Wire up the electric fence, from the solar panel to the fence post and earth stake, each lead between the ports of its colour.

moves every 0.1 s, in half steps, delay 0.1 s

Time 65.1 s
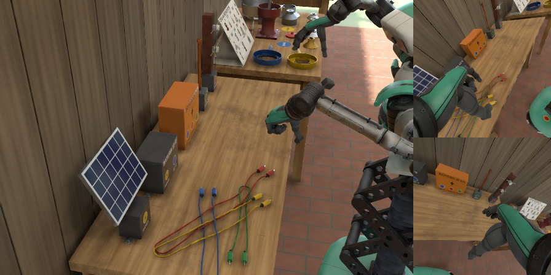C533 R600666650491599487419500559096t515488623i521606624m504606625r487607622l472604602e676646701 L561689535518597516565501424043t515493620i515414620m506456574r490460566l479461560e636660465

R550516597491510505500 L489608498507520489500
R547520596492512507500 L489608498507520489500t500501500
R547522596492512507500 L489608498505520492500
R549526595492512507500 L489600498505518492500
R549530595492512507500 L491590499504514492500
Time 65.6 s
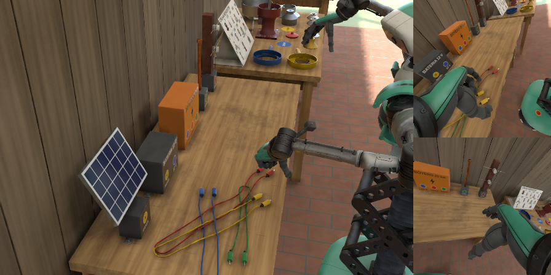C533 R613671676482596480426500567096t515488623i521606624m504606625r487607622l472604602e705660707 L558718535531594517549500413044t515494620i515413621m506456574r490460566l479461560e628663466

R548532593492510507500 L493572498502512495500
R546534594492510507500 L494552500503510497500
R546536592495512508500 L496530499
R547540589495512508500e574532463
R545538584495510508500e558530466
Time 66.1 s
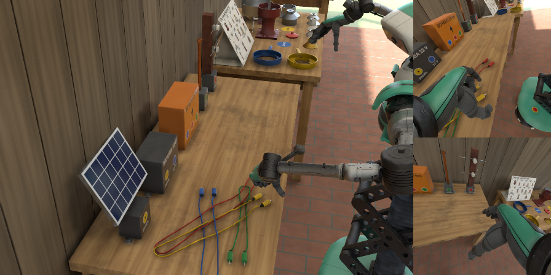C533 R625681700473593476433500574096t515488623i521606624m504606625r487607622l472604602e731670700 L557733534536592517542501409044t515494620i515413621m506456574r490460566l479461560e619667468

R540534575494510506500
R530526559496508506500
R522522543497506503500 L500502500499500498500
R513512525
L500500500
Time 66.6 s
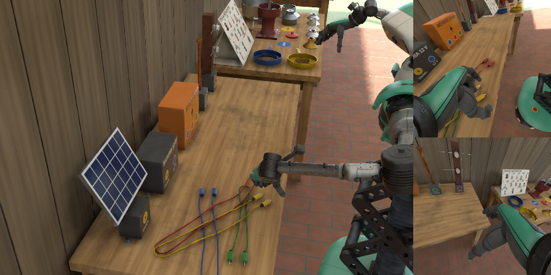C533 R634688716467591473438500578096t515488623i521606624m504606625r487607622l472604602e742675692 L557733534536592517542500409044t515494620i515413621m506456574r490460566l479461560e619667468

R501500502
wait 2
B503499503
B510496511
B520493520
B528490529
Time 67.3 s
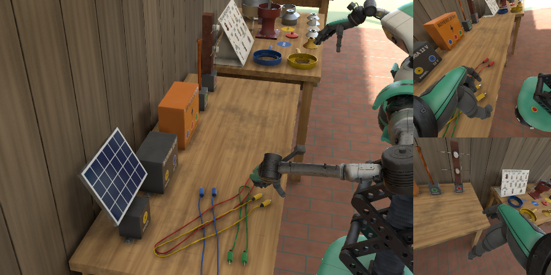C533 R632688717467591474437500578096t515488623i521606624m504606625r487607622l472604602e740675694 L557733534536592518543500410044t515494620i515413621m506456574r490460566l479461560e619667469

B534488535
B538487539
B540486541
B539487540
B535488536
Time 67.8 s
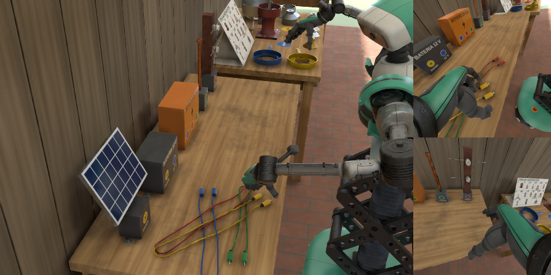C533 R599688723471591469427500569096t515488623i521606624m504606625r487607622l472604602e711675714 L549733532533592522555500416044t515494620i515413621m506456574r490460566l479461560e620667475

B529490530
B522492523
B513495514
hold
hold
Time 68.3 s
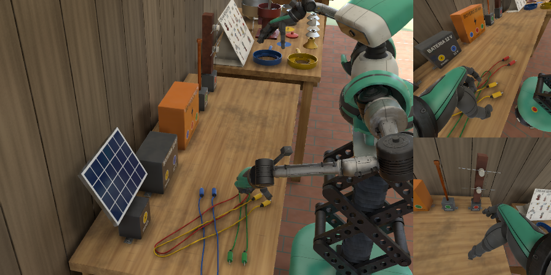C533 R574689725475591466421501561096t515488623i521606624m504606625r487607622l472604602e686675727 L544733529531592525563500422044t515494620i515413621m506456574r490460566l479461560e620667480

hold
hold
hold
hold
hold
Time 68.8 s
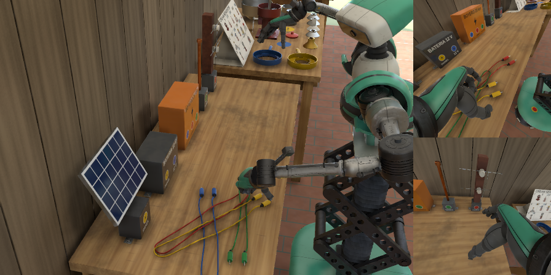C533 R575688724474591467421500561096t515488623i521606624m504606625r487607622l472604602e686675727 L545733529531592525563500422044t515494620i515413621m506456574r490460566l479461560e621667480

hold
hold
hold
L510512503494500496500
L522526507488502491500
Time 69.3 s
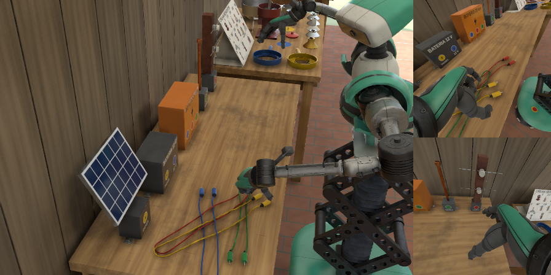C533 R575688725474591466421500561096t515488623i521606624m504606625r487607622l472604602e686675727 L544733529531592525563500422044t515494620i515413621m506456574r490460566l479461560e621667480

L529536509486502490500
L531540508486502490500
L524540506488502491500
L515534505494502494500
L508532505
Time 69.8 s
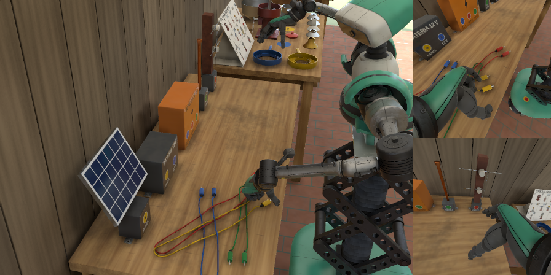C533 R575688725474591466421500561096t515488623i521606624m504606625r487607622l472604602e686675727 L551742530539591514561486422044t515494620i515413621m506456574r490460566l479461560e620667480

L502528506
L495518510
L491506516
L486500520
L487500517t500498498i500503496
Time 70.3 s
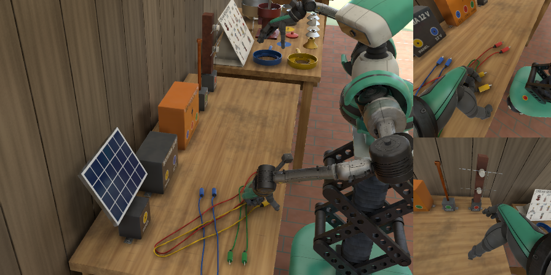C533 R575688725474591466421500561096t515488623i521606624m504606625r487607622l472604602e686675727 L552748533541590513560484422044t515494620i515413621m506456574r490460566l479461560e617669481

L493502511501500504500t500493490i500508488
L499504503504500505500t501488487i501511488
L502504499506500504500t501489489i501511492
L502504499508500504500t501490494i501510497
L504504501508500505500i501506499
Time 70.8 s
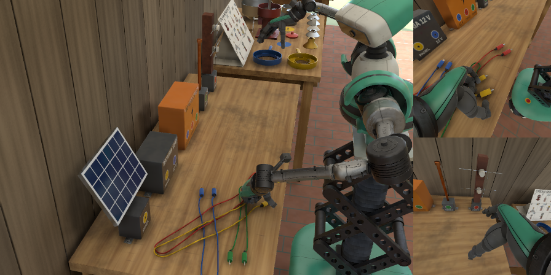C533 R575688725474591466421500561096t515488623i521606624m504606625r487607622l472604602e686675727 L550749535538591515561488421027t516483608i516424608m506456574r490460566l479461560e615670481

L504504501506500506500t501497500i501505500
L503504501506500504500t500499500i500503500
L502504499506500504500i500503500
L502506499506500504500t500497500
L504504501506498504500t501496500
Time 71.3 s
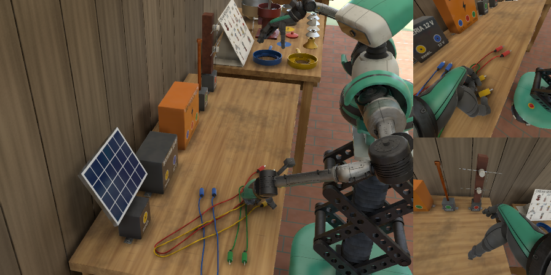C533 R575688725474591466421500561096t515488623i521606624m504606625r487607622l472604602e686675727 L550750536534592521561496421017t517477607i517433608m506456574r490460566l479461560e617669480

L503504501505500502500t501497499i501503499m500500499r500499499
L502506499t500499500i500501500m500500501r500499500
L500508500501500502500t500499499i500502499m500500499
L500510500t500499500i499499500m500500501
L500512500
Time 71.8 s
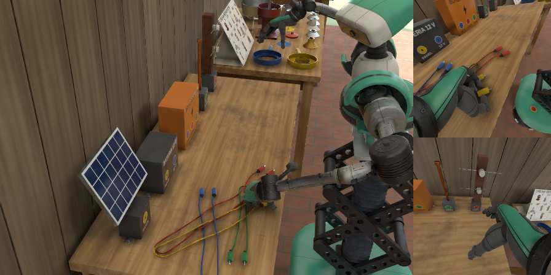C533 R575688725474591466421500561096t515488623i521606624m504606625r487607622l472604602e686675727 L551752536532592524561500421013t517474606i518435607m506457574r490459566l479461560e617669480

L500516500i499497501
Li499497502
Li500499501
Lt500498500i500502500
Lt500495500i500505500
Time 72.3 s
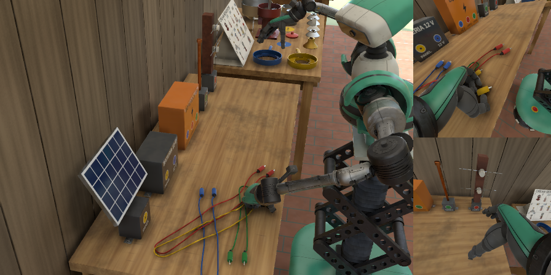C533 R575688725474591466421500561096t515488623i521606624m504606625r487607622l472604602e686675727 L551754536531592524561500421012t517472606i517433608m506457575r490459566l479461560e617670481

hold
Li501505500
Li501505500
Lt500499500i501505500
Lt500502500i500501500
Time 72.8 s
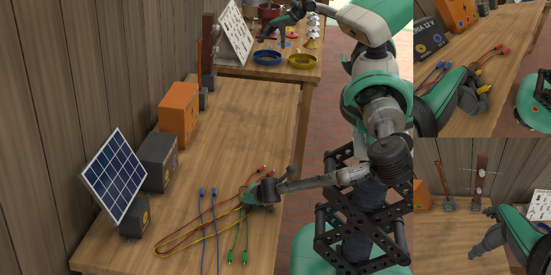C533 R575688725474591466421500561096t515488623i521606624m504606625r487607622l472604602e686675727 L551754536531592524561500421005t517468606i518439608m506457575r490459566l479461560e617670481

Lt500498498i500503498m500500498r500500499l500500499
Lt501492496i501507495m500500497r500500497l501500497
Lt502488495i502510494m500500497
Lm500500497r500500497l501499497
Lt501489495i502511495m500500497r500500497l501499497
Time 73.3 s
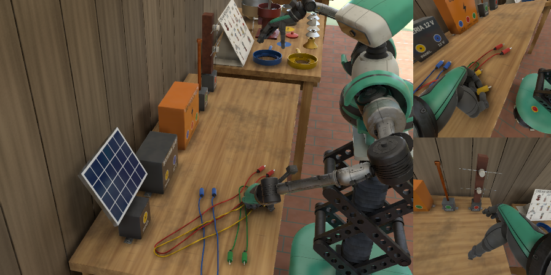C533 R575688725474591466421500561096t515488623i521606624m504606625r487607622l472604602e686675727 L551754536531592524561500421002t518466605i519442607m506456572r490459564l479461557e617670481

Lm500500497
L500498500m500500497r500500497l500500498
Lm500500497r500500497l500500498
hold
L500496500i502512494m500500497r500499497l500499498
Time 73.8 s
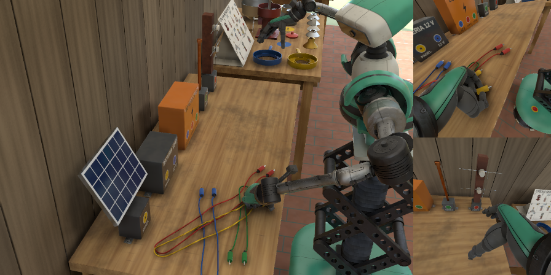C533 R575688725474591466421500561096t515488623i521606624m504606625r487607622l472604602e686675727 L551754536531592524561500421001t517466605i518442607m506456568r490460560l479460554e617670481

L500486500
L500474500
L502466499m500499498r500499499l500499499
L500462500
L500464500
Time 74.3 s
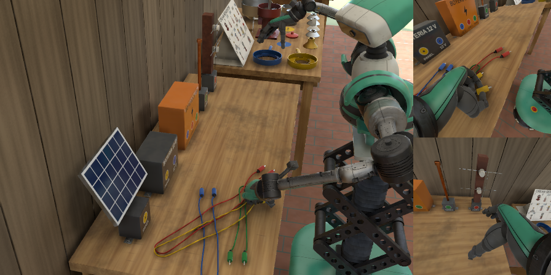C533 R575688725474591466421500561096t515488623i521606624m504606625r487607622l472604602e686675727 L551749536531592524561500421001t517466605i518442608m506456564r490459557l478459552e619668480

L500470500r499499499
L500482500
hold
hold
hold
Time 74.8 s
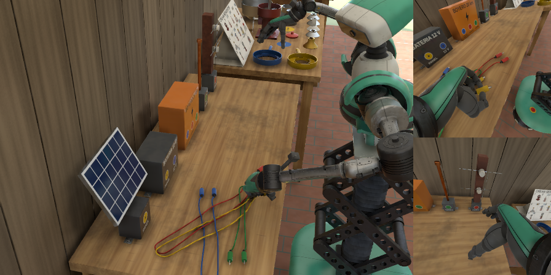C533 R575688725474591466421500561096t515488623i521606624m504606625r487607622l472604602e686675727 L551743536531592524561500421002t517466605i518442608m506455563r490457556l478458551e621667480

L485494493499486498500
L467488484499468496500
L451482475497452497500
L440478470494442496500
L431476467494436496500
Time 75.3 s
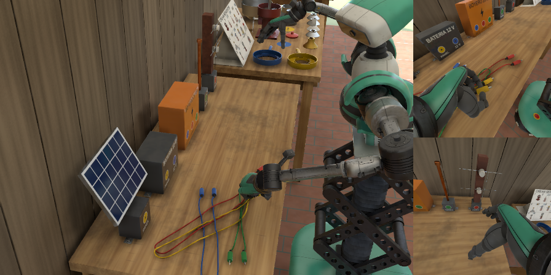C533 R575688725474591466421500561096t515488623i521606624m504606625r487607622l472604602e686675727 L544740533528592529577498436002t517466605i518442608m506455563r490457556l478458551e622666480

L428480464495432493500
L428482464497428492500
L428486464497428492500
L426490465498428494500
L426494465498428494500
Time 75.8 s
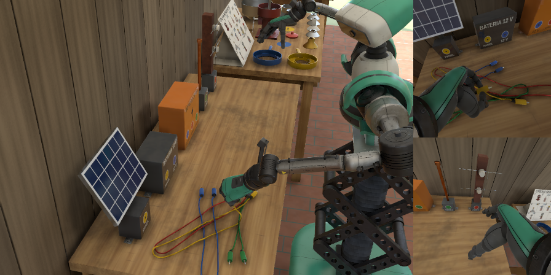C533 R575688725474591466421500561096t515488623i521606624m504606625r487607622l472604602e686675727 L525735524512591539599490493002t517466605i518442608m506455563r490457556l478458551e620663480

L426500465500428494500
L426504465500428494500
L426510465502428493500
L426516465502428493500
L426520467502428495500
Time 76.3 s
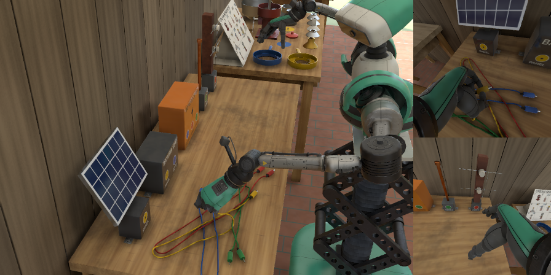C533 R575688725474591466421500561096t515488623i521606624m504606625r487607622l472604602e686675727 L504735515490590542582483555002t517466605i518442608m506455563r490457556l478458551e609671482

L429522468502428495500e428550536
L430522470505432496500e424542544
L433522473503438497500e425538550
L441522483501452497500
L449518495501470497500
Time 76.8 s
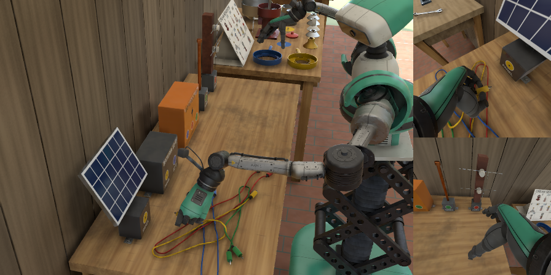C533 R575688725474591467421500561096t515488623i521606624m504606625r487607622l472604602e686675727 L484741506470589534534476591002t517466605i518442608m506455563r490457556l478458551e590684492

L456512503500486500500
L464508507
L481504505498498501500
L494502502
L500500500
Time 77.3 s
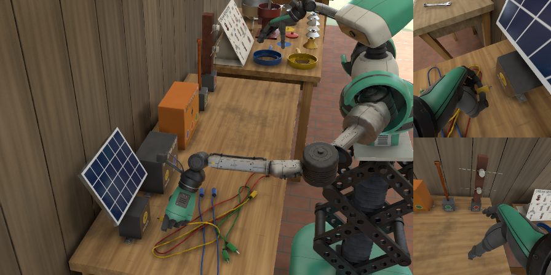C533 R575688725474591467421500561096t515488623i521606624m504606625r487607622l472604602e686675727 L474744506466589530520476595002t517466605i518442608m506455563r490457556l478458551e580688502

hold
hold
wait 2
L485498499t502490496i503512493
L470494498501500502500
L467494501
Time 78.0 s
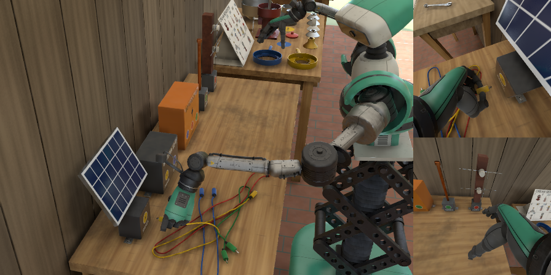C533 R575688725474591466421500561096t515488623i521606624m504606625r487607622l472604602e686675727 L473744505466589530520476595002t517466606i520442608m506455563r490457556l478458551e579688504

L468496501501498502500
L475496502
L482498504t504489494i494510493
L487498505498498501500
L489500506498496501500
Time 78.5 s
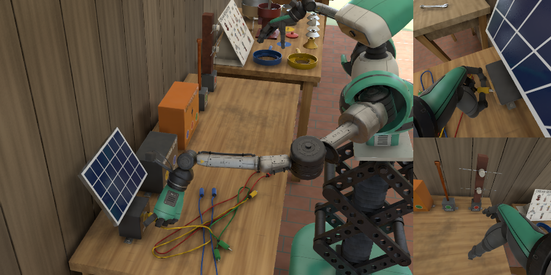C533 R575688725474591466421500561096t515488623i521606624m504606625r487607622l472604602e686675727 L465743506465589530519475595001t516466606i527444607m506455563r490457556l478458551e573689511

L491498505t507490495
hold
L494498506t508490495i495511493
hold
hold
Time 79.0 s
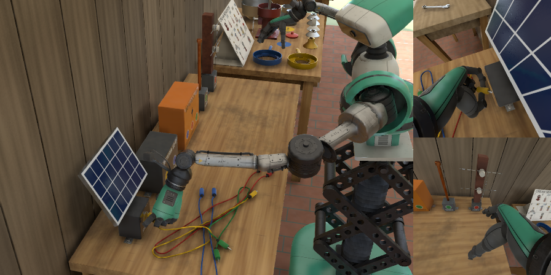C533 R575688724474591466421500561096t515488623i521606624m504606625r487607622l472604602e686675727 L464743506464589529518476596000t514465606i525444607m506455563r490457556l478458551e571689513

Lt509489494i500511493
Lt509489494i502510494
hold
hold
L491500505
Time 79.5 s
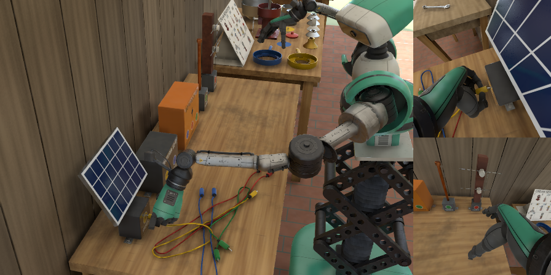C533 R575688725474591466421500561096t515488623i521606624m504606625r487607622l472604602e686675727 L465743506464589528517476596002t517465605i519442607m506455563r490457556l478458551e572689512

hold
hold
L499498503
L506500500502502499500
L514500497
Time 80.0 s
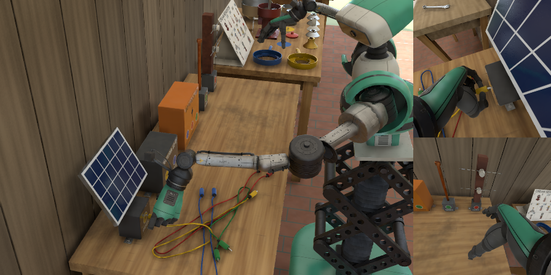C533 R575688725474591466421500561096t515488623i521606624m504606625r487607622l472604602e686675727 L465743506464589529518476596002t518466605i520442607m506455563r490457556l478458551e572689512

L519500493500502500500
L521500493t501489495i501511494
L521500494
L514500497501502497500
hold
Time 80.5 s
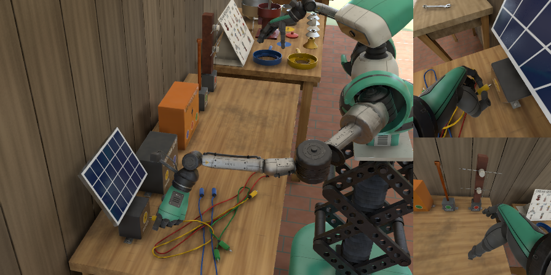C533 R575688725474591466421500561096t515488623i521606624m504606625r487607622l472604602e686675727 L469743505464589529519476595002t523466606i521442607m506455563r490457556l478458551e577689506

hold
hold
hold
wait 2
L496504499499508498500
L489508500498516494500
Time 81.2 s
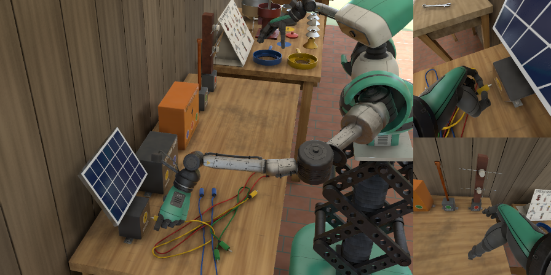C533 R575688725474591466421500561096t515488623i521606624m504606625r487607622l472604602e686675727 L470743505465589530520476595002t522466606i521442608m506455563r490457556l478458551e577689505

L485508501498518494500
L485506505499514496500
L484502504t499489495i500512493
L485498505
L487496505
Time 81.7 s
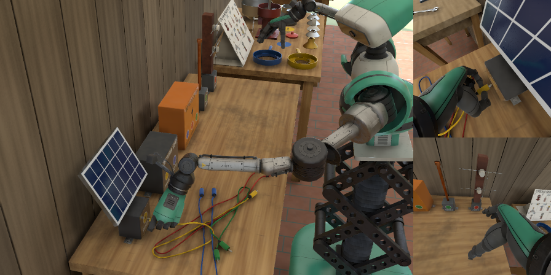C533 R575688725474591466421500561096t515488623i521606624m504606625r487607622l472604602e686675727 L467745505472590533530476592002t522466606i522442608m506455563r490457556l478458551e573689510

L489496504500498500500
L491498505t503489495i498512492
L494500506500498500500
Li499512494
Li502510495
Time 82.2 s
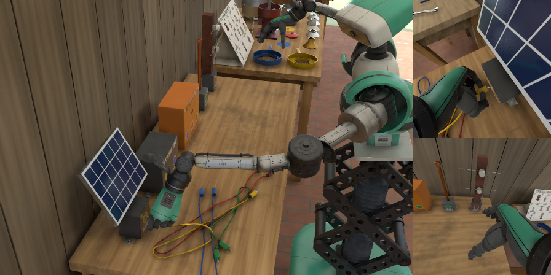C533 R575688725474591466421500561096t515488623i521606624m504606625r487607622l472604602e686675727 L465744506472590532529476593002t518466606i518443607m506455563r490457556l478458551e571689513

L496500501
hold
hold
hold
Lt502482490i503516490
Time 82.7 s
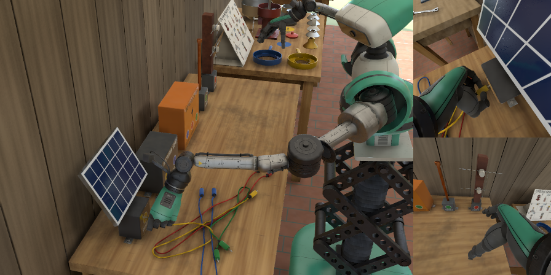C533 R575688725474591466421500561096t515488623i521606624m504606625r487607622l472604602e686675727 L465744506472590532528476593002t520466606i518443607m506455563r490457556l478458551e571689513

Lt503477485i505520486
Lt503476485i505521485
Lt503476485i505522485
hold
L495500504
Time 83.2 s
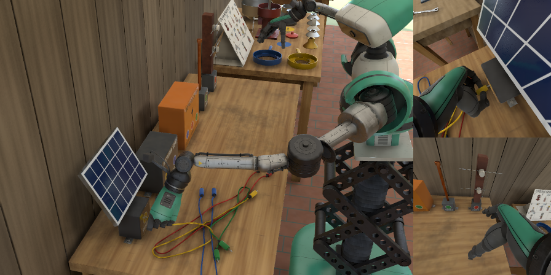C533 R575688725474591466421500561096t515488623i521606624m504606625r487607622l472604602e686675727 L465744506472590532529476593001t520465605i518443607m506455563r490457556l478458551e571689513

L488498507500496500500
L483498512500492500500
L478496516500492500500
L475494520501492502500
L477496519t503477485i505523483
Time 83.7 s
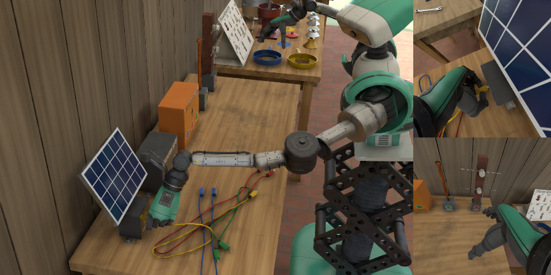C533 R575688724474591467421500561096t515488623i521606624m504606625r487607622l472604602e686675727 L464744506471591530523476594001t517465605i518442608m506455563r490457556l478458551e569689517

hold
L483498517500502500500
hold
hold
hold
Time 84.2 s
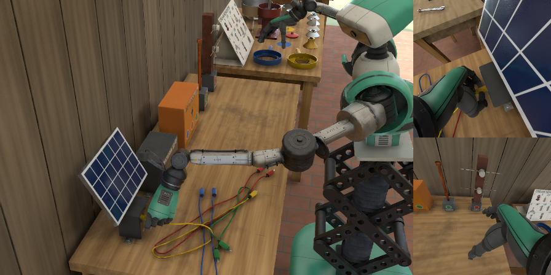C533 R575688724474591467421500561096t515488623i521606624m504606625r487607622l472604602e686675727 L462743506470591529521476595001t516464605i518442608m506455563r490457556l478458551e568688519

L491500510500508500500
L497502503500514500500
L499502498500514500500
L502502495500512500500
L501502496500508500500
